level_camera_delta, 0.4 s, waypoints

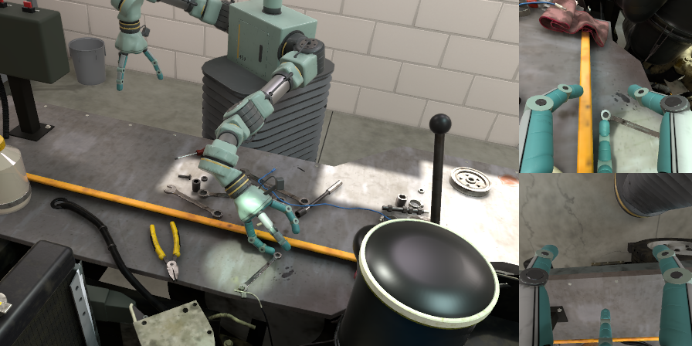R -343 676 1371, 0 100 1, 66 1 -75, 142, tips 0 -82 147, 71 41 147, -71 41 147. L 120 771 771, 68 61 -40, 2 -57 -82, 72, tips 0 45 146, 39 -23 147, -35 -23 147. Camera 796, 5 60 80, 100 -9 0

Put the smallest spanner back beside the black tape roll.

R494501506500501500500 L504494498495496493489t500500500i500500500m511531494
